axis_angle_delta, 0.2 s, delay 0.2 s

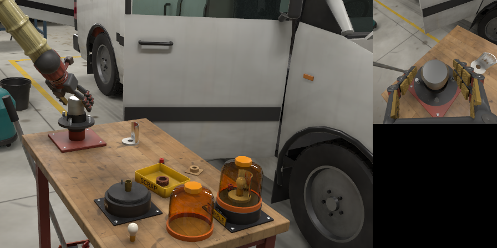R 493 252 149, 37 60 -71, 85 -52 1, 88. Camera 378 -1473 723, 28 89 -35, 96 -27 7

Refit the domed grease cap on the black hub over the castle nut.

position: -0.4 -0.6 0.7
